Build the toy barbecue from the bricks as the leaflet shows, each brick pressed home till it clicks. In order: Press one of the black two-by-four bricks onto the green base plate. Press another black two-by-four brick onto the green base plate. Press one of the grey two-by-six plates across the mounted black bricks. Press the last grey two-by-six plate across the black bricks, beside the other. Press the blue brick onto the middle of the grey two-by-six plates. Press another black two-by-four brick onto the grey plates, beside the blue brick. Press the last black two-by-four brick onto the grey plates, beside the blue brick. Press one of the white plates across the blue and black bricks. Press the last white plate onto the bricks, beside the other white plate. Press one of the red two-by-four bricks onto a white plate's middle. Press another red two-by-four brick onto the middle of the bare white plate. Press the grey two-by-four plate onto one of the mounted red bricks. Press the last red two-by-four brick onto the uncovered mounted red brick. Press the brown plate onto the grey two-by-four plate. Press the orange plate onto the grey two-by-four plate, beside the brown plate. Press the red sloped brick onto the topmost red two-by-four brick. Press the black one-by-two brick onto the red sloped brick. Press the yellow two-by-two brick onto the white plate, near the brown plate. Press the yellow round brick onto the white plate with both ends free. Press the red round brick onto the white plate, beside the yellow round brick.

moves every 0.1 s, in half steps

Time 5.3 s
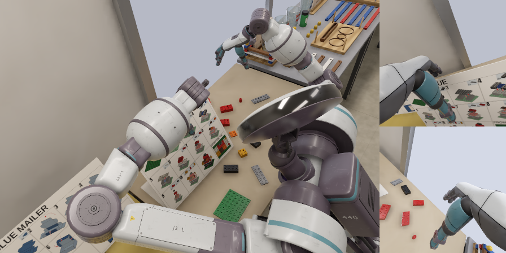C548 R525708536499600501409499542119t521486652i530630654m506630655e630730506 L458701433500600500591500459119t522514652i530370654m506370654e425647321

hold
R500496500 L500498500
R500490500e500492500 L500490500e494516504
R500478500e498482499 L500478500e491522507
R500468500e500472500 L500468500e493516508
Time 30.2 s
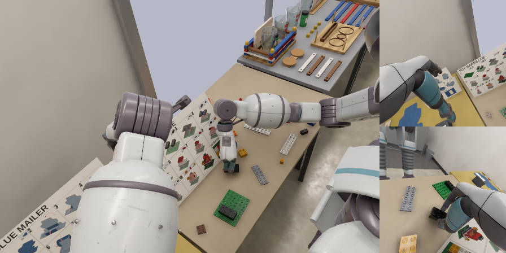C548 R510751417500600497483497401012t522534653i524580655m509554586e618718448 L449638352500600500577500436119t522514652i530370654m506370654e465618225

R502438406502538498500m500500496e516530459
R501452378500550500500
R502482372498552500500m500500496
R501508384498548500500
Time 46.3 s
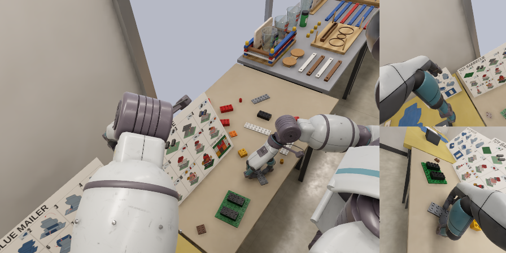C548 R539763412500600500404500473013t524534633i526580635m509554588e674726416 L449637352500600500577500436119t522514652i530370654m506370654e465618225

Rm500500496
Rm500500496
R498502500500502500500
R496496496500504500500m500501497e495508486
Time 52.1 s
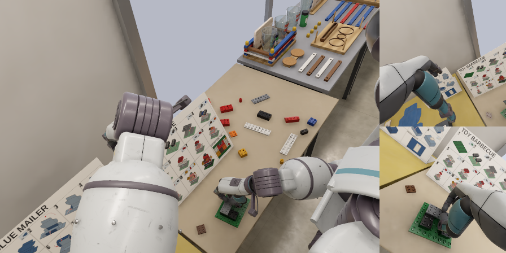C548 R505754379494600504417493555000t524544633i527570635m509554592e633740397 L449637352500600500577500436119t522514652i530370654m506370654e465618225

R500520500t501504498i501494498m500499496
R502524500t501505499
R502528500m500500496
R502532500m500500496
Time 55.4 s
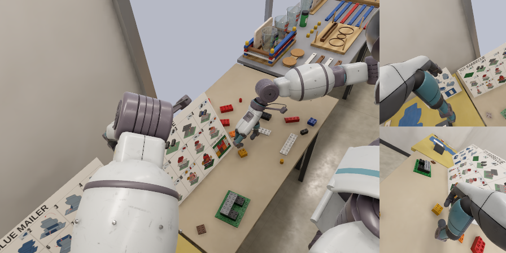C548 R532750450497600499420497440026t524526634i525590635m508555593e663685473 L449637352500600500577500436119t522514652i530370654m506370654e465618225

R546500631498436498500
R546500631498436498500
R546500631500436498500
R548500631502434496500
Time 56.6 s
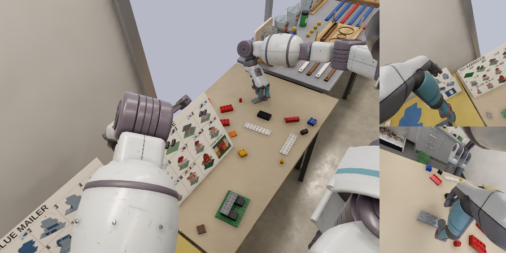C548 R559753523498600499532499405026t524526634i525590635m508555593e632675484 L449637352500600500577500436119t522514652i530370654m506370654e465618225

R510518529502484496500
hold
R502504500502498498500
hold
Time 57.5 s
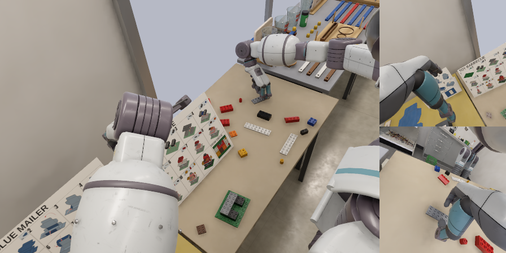C548 R560756527500600500539500408026t524526634i525590635m508555593e628674485 L449637352500600500577500436119t522514652i530370654m506370654e465618225

R500526496
R502526496500504500500
R500526498
R500522498
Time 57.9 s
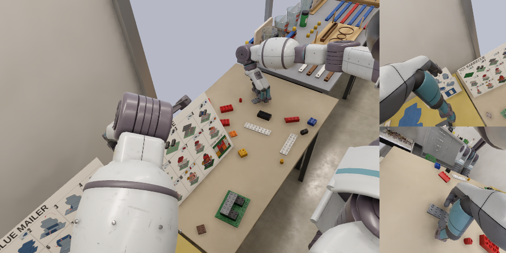C548 R560761526500600500537500407026t524526634i525590635m508555593e627676484 L449638352500600500577500436119t522514652i530370654m506370654e465618225

R500516500500502500500
R500512498
hold
R498504500
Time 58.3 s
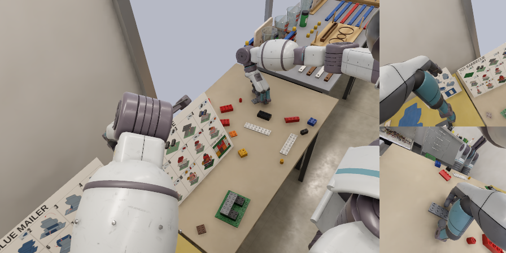C548 R560763526500600499536499407026t524526634i525590635m508555593e626677483 L449637352500600500577500436119t522514652i530370654m506370654e465618225

Rt500502499i500499500
Rt500505500i500495501
R500504500t500505500
Rt500504500
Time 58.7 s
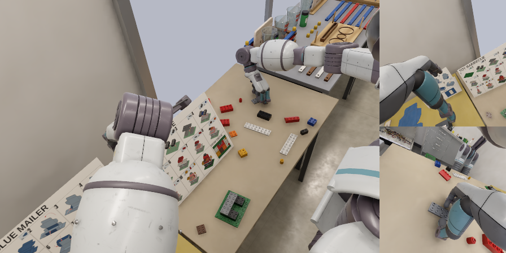C548 R560763526500600499536499407021t524529633i525587635m508555593e626677483 L449638352500600500577500436119t522514652i530370654m506370654e465618225

Ri500495500
Rt500502500i501495500
Rt500502500i501495500 L500500502
Rt500503500i500496501
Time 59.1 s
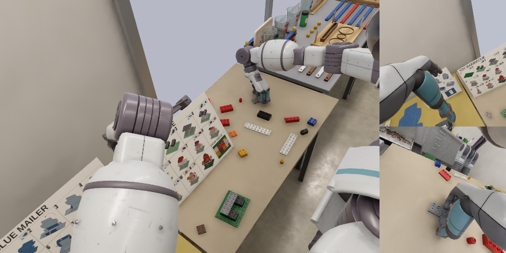C548 R560763526500600499536499407015t524532633i526581635m508555593e626677483 L449638352500600500577500436119t522514652i530370654m506370654e465618225

Rt500503500i500496501
Rt500499500i500499500m500500499
Rt500501499i500498499m501500497
Rm501499496
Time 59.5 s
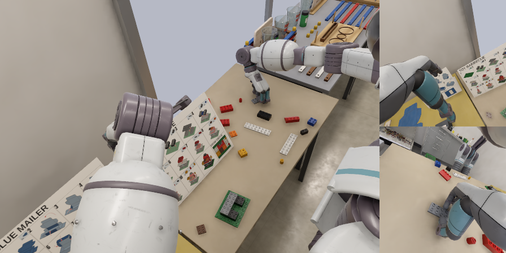C548 R560763526500600499536499407014t524533633i526580635m509555591e626677483 L449638352500600500577500436119t522514652i530370654m506370654e465618225

Rt500504499i500497499m500500496
Rm500500496
Rm500500496
Rm500500496
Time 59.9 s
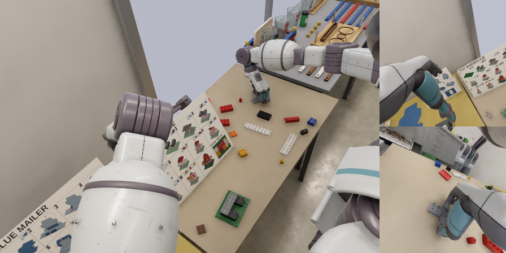C548 R560763526500600500536500407013t524534633i526580635m509554586e626677483 L449638352500600500577500436119t522514652i530370654m506370654e465618225

hold
Rm500500497
R500500498
R498494494500502500500
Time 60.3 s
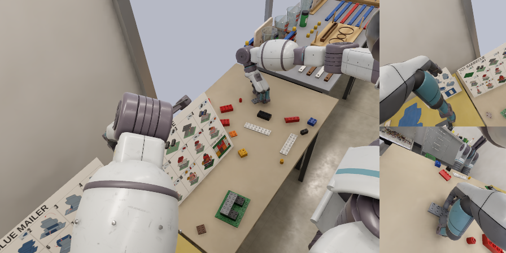C548 R560763526500600500536500407013t524534633i526580635m509554583e626677483 L449638352500600500577500436119t522514652i530370654m506370654e465618225

R493478480500510500500
R486454459500520500500t500503499i501495499m500501499
R478430433498532500500m500501498
R471414410496544500500e574488502
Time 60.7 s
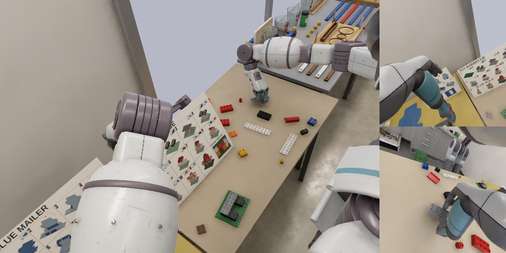C548 R557753516501600500520500402013t524534634i526580635m509555581e634676483 L449637352500600500577500436119t522514652i530370654m506370654e465618225

R468416394494550500500t500504498m500500497
R465430386492554500500
R465456382492556502500
R463476384492558502500
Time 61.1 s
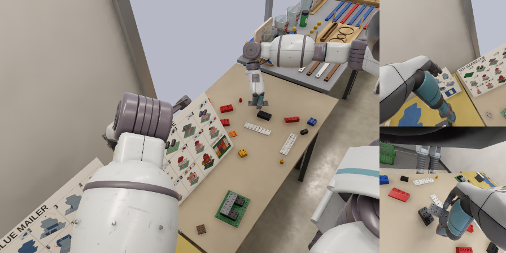C548 R550741494501600497483497401013t524534633i526580636m509555579e649675482 L449638352500600500577500436119t522514652i530370654m506370654e465618225

R465490384492556504500e567506482
R465498384492556504500e563504482
R465498382494556504500
R463500382494558504500
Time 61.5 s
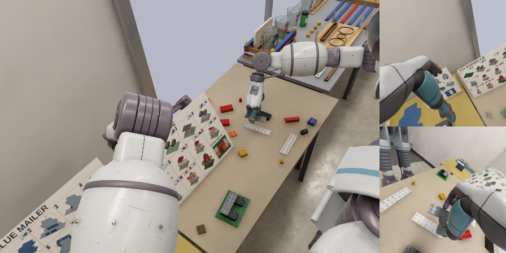C548 R542740470498600494447494415013t524534633i526580636m509555579e661677479 L449638352500600500577500436119t522514652i530370654m506370654e465618225

R463500382494558506500
R465502382496556506500
R465502382496556506500
R463500380496556508500
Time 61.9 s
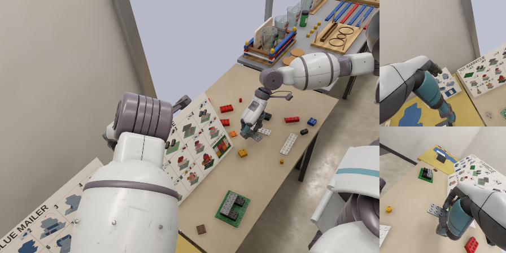C548 R535740447494600493419491442013t524534633i526580636m509555579e668679475 L449637352500600500577500436119t522514652i530370654m506370654e465618225

R465500380498556508500
R465500382498554508500
R465498384498554508500
R463498384500554508500
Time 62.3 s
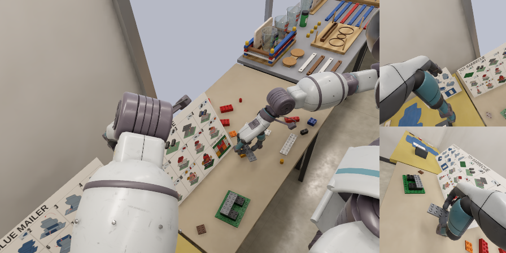C548 R528740424488599495404487475013t524534633i526580636m509555579e669691467 L449638352500600500577500436119t522514652i530370654m506370654e465618225

R463498384500554506500
R465498388502552506500
R465498390502552506500e448630359
R465500390502552506500e441622344
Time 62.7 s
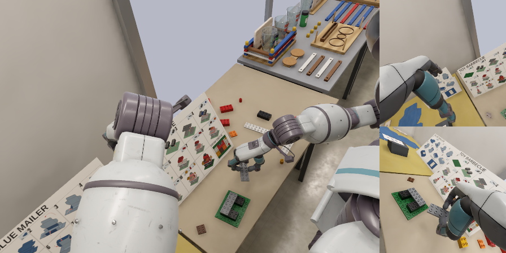C548 R521740402483599499402483511013t524534633i526580636m509555579e662717443 L449638352500600500577500436119t522514652i530370654m506370654e465618225

R465502390504552506500e436612324
R467512390504552504500e439598308
R466522392504550504500e445576308
R471536408504542502500e463550340
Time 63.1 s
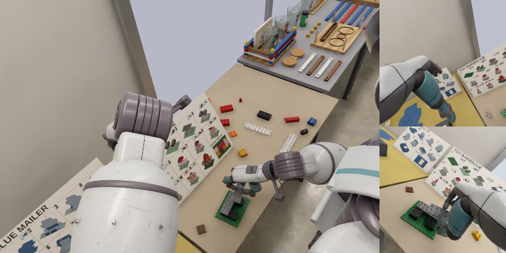C548 R514743382481598506412481543013t524534633i526580636m509555579e650736408 L449638352500600500577500436119t522514652i530370654m506370654e465618225

R478546431504532502500e481526381
R488548459502520502500e496510430
R495546480
R498530496
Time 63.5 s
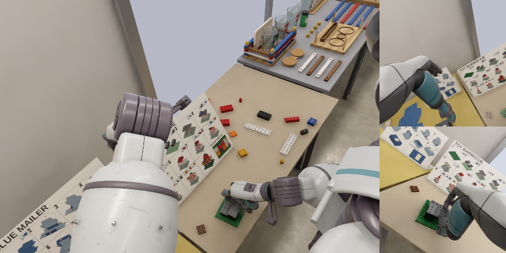C548 R512753374481598509418479553013t524534633i526580636m509555579e648740391 L449638352500600500577500436119t522514652i530370654m506370654e465618225

R500516500502500500500
hold
hold
hold
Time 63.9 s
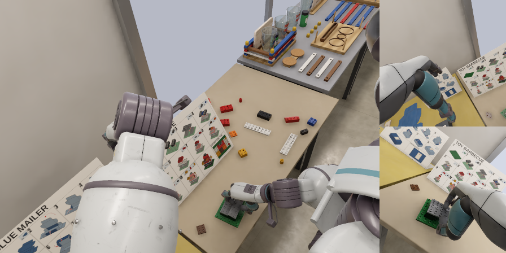C548 R512754374481598510418479553013t524534633i526580636m509555579e649739391 L449638352500600500577500436119t522514652i530370654m506370654e465618225

hold
R500502502492498508500t501503499i501494497m500501500
R500504504485496513500
R502506504487496511500
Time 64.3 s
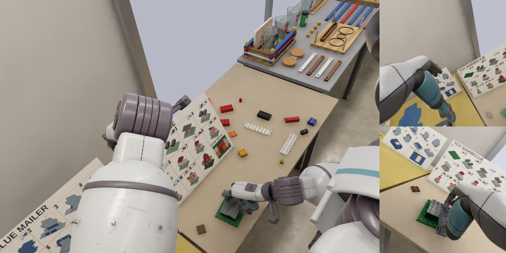C548 R511754375476597504418478553014t525534634i526580635m509556579e652739392 L449638352500600500577500436119t522514652i530370654m506370654e465618225

R502504502494498506500
R500504500498500502500
R498506500
hold
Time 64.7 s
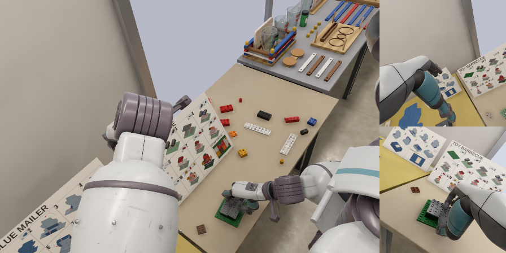C548 R511755375475597502418478553014t525534634i526580635m509556579e654738393 L449638352500600500577500436119t522514652i530370654m506370654e465618225

R500506500
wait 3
R500502500t500502499i500497499
R500500500t501500500i500499500
R500498500t500499500i500501500
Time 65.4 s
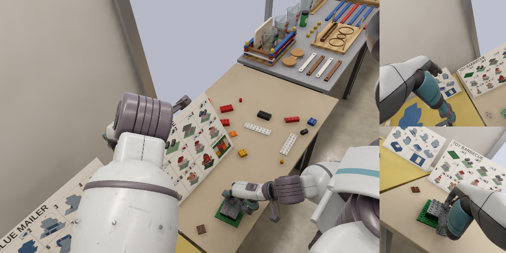C548 R511755375475597502418478553014t525534634i526580635m509556579e654738393 L449638352500600500577500436119t522514652i530370654m506370654e465618225

hold
R500498500t500498500i500502500
R500498500t499496500i499505500m500499505
R500492500t499495500i499507500m500498509
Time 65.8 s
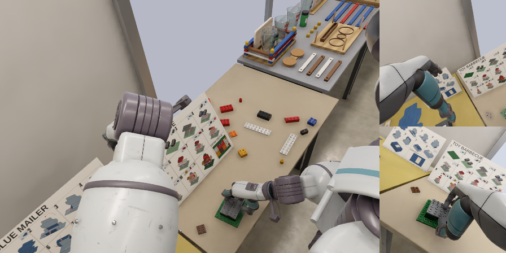C548 R511755375475597502418478553018t525530634i526583635m509555581e654738393 L449638352500600500577500436119t522514652i530370654m506370654e465618225

R500486500t499503499i500498500m500499513
R500482500t500506499
R500484500t500505500e490502505
R500490500500500494500t500504500i500495500e482504503
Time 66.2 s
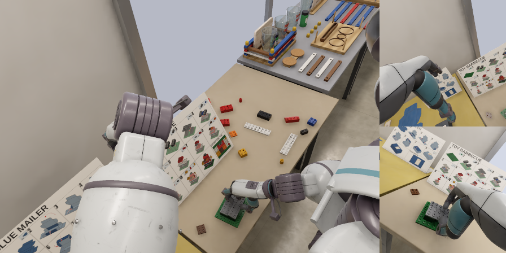C548 R512751375475597502418478553013t524534633i526580635m509555592e653738393 L449638352500600500577500436119t522514652i530370654m506370654e465618225

R498496500501500490500i501495500e474504498
R498500500501500486500i501495500
R498502500501500486500t500502500i501495500
R498502500501500484500t500503500i500495500
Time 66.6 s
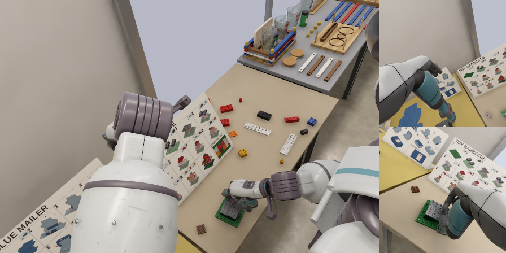C548 R512751375484599503417485553007t524537633i527574635m509555593e648739393 L449638352500600500577500436119t522514652i530370654m506370654e465618225

R498500502503500486500t500503500i500496500
R498500502501500486500t500504500
R500502500501500486500t500504500
R500504500t500504500
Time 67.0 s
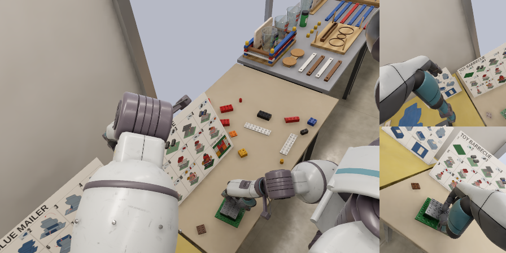C548 R512752375493600503415492553001t524542633i527571635m509555593e642740391 L449638352500600500577500436119t522514652i530370654m506370654e465618225

R500508500t500505500
R500512500t500501499i500498499
R500516500t500503498i501495498m500499497
R500518500t500505497i501493497m500499496
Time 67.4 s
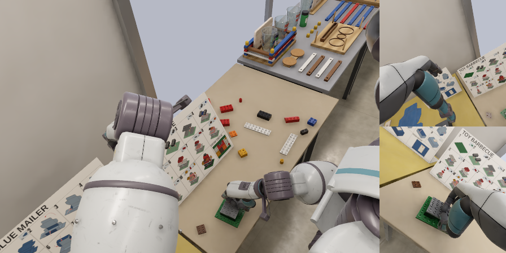C548 R512754375493600504415493553000t524545632i528568634m509554591e642740391 L449637352500600500577500436119t522514652i530370654m506370654e465618225

R500520500t501505498i501495498
R500524500t501502500i500499500m500500496
R500530500500500498500t500500501i499502501m500500496
R500536500t500499502i499502502m500500496e508500506
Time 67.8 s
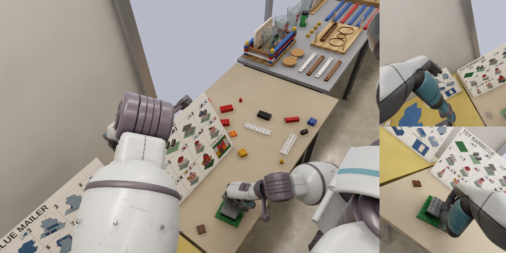C548 R512755375493600503416492553000t524548629i528566631m509554586e643740391 L450637352500600500577500436119t522514652i530370654m506370654e465618225

R500536502m500500496
R500536502t501500502i500500502m500500496
Rt501501502i500499502m500500496
Rt501502502i500498502m500501497
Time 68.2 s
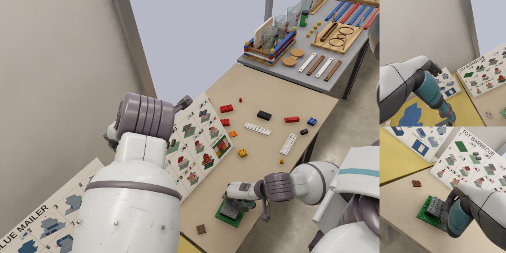C548 R512756375492600503416492553000t524549628i528566631m509554582e643740391 L450638352500600500577500436119t522514652i530370654m506370654e465618225

Ri500497501m500501498
Rt501503501m500501498
R500532500
R500524500m500501499
R500516502
R500508502
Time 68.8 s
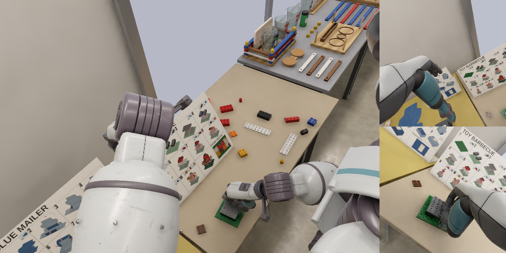C548 R512755375493600503416493553000t524549629i528566631m509556579e643740391 L450638352500600500577500436119t522514652i530370654m506370654e465618225

R500500502t501501501i500499501m500500501
R500494500t500498502i499504502m500499506
R500484500t500494503i499508503m500500507
R500470500t500493503i499509503m500498510
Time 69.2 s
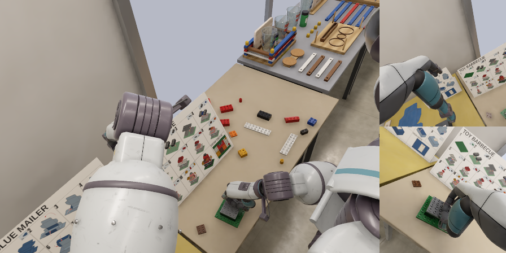C548 R512754375494600503415493553000t524547631i528569633m509555583e642741391 L449637352500600500577500436119t522514652i530370654m506370654e465618225

R500464500m500499509
R500462500i499503501e482500503
R500472500
hold
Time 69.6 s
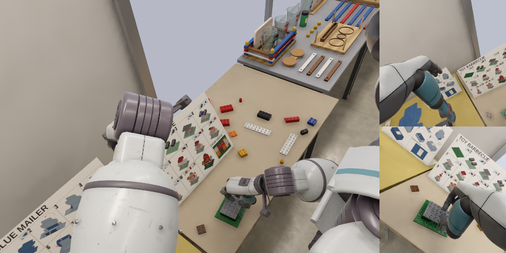C548 R512747375494600504415493553002t524542633i527575636m509554592e639741391 L449637352500600500577500436119t522514652i530370654m506370654e465618225

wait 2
R500500500
hold
Rt500496505i499506507
Rt500481516i496522517
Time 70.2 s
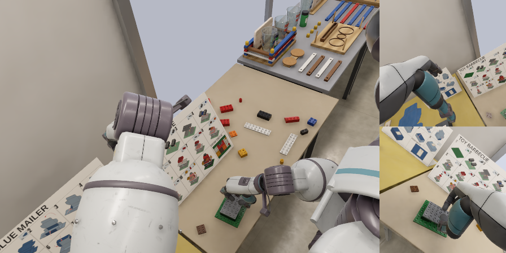C548 R512746375494600504415493553004t524541634i526576637m509554592e638741391 L449637352500600500577500436119t522514652i530370654m506370654e465618225

Rt501461520i495542518
Rt499457514i497542510
Rt499467504
Rt497481498i501514497
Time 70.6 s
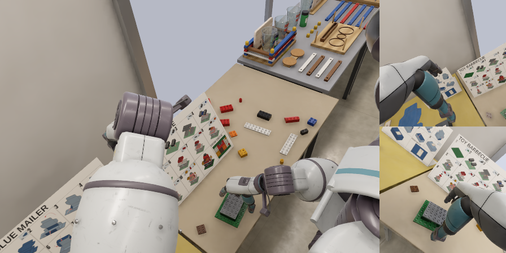C548 R512746375494600504415493553073t524496654i521624655m509554592e638741391 L449637352500600500577500436119t522514652i530370654m506370654e465618225

Rt498491497i500506498
hold
Rt499498499
hold
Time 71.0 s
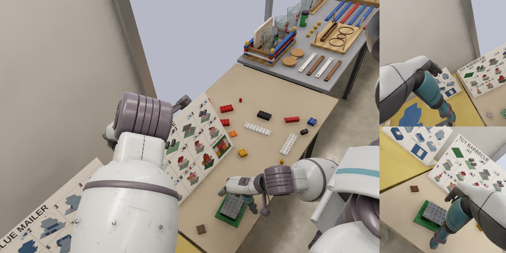C548 R512746375494600504415493553084t522486651i522627654m509554592e638741391 L449637352500600500577500436119t522514652i530370654m506370654e465618225

R502500500t500505502i500498501
R504500504500498500500t500509502i500494501
R509500511500492500500t500511501i500491501
R524502528500478500500t500511500i500490500
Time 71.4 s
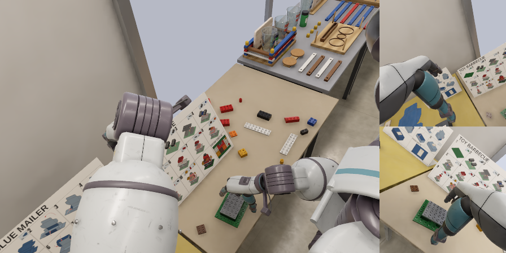C548 R512746376494600503414493551071t522495654i522620655m509554592e639740392 L449638352500600500577500436119t522514652i530370654m506370654e465618225

R543502545500466500500t500510500i500490500
R559502560498454498500t500510500i500490500e584462611
R566502568498446498500t500511500i500490500e594444634
R568500572498442500500t500510500i500489500e595424654
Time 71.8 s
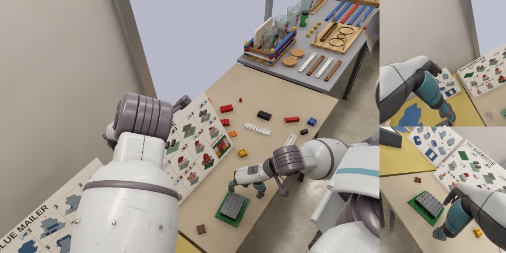C548 R523747386494600502403494524053t522508654i522607655m509554592e654733413 L449637352500600500577500436119t522514652i530370654m506370654e465618225

R570500572498442500500t500510500i500489500e590404664
R568500572498444498500t500509500i500489500e583386659
R568500572498444498500t500509500i500490500e575370651
R570502572496442498500t500509500i500495500e566360640
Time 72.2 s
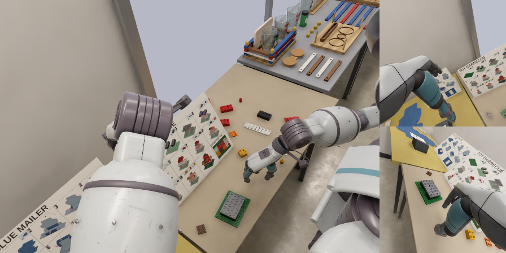C548 R536746400494600501401494485034t522519654i522594655m509554592e670712444 L449637352500600500577500436119t522514652i530370654m506370654e465618225

R574504575496440498500t500499500i500497500e558350630
R573500579496438498500t500498500e547346615
R575498583498436498500t500501500i500498500e539352592
R577500583498436498500t500502500i500497500e530374568
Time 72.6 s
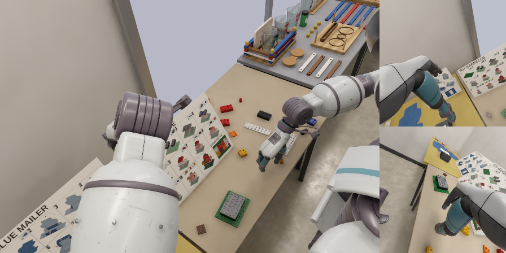C548 R551746415495600498416495445031t522521654i522591655m509554592e681683466 L449637352500600500577500436119t522514652i530370654m506370654e465618225

R579502583498434498500t500501500i500499500e525400548
R579502585496434498500t500503500
R579498587498432498500t500504500
R579498585498432498500
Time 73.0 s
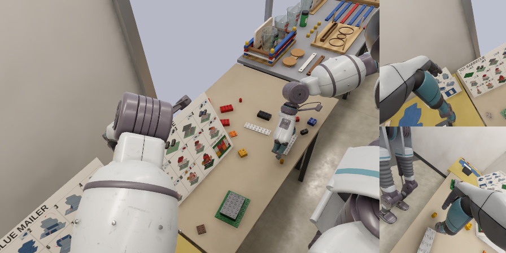C548 R567747431497600497449496414027t522524654i522590655m509554592e685666474 L449637352500600500577500436119t522514652i530370654m506370654e465618225

R579498583498430498500
R579500583500430498500
R581500585500432496500
R581502583500432496500
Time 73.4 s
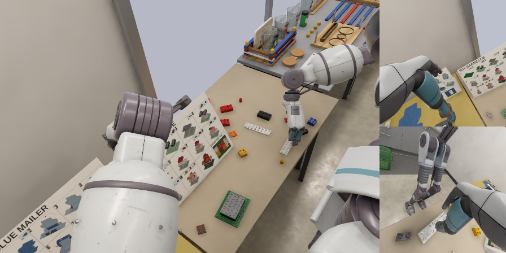C548 R582746448498600496493496400026t522526654i522590655m509554592e686660475 L449638352500600500577500436119t522514652i530370654m506370654e465618225

R581502583502432496500
R581500583502430498500
R581500583502430498500
R579500581502432498500
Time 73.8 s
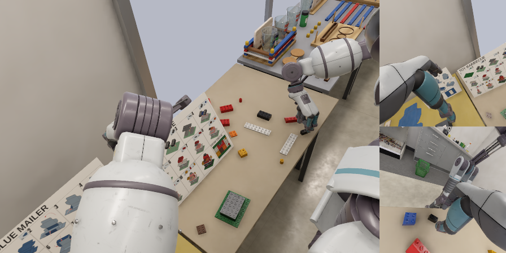C548 R599746464499600496539497408026t522526654i522590655m509554592e687656477 L449638352500600500577500436119t522514652i530370654m506370654e465618225

R572502572502440496500
R560506562502448496500
R542510543502464498500
R525512526502478498500
